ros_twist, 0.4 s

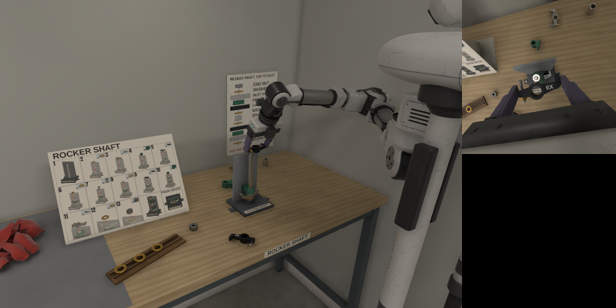R 706 170 251, 42 5 -90, 11 -99 0, 82. Base. Camera -204 735 654, 83 -42 -38, -45 -89 1

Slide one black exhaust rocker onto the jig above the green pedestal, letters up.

twist: {linear: {x: 0.053, y: 0.005, z: -0.017}, angular: {x: 0.00, y: 0.00, z: 0.00}}
gripper: {position: 0.074}
cmd_vel: {linear: {x: 0.000, y: 0.000}, angular: {z: 0.000}}
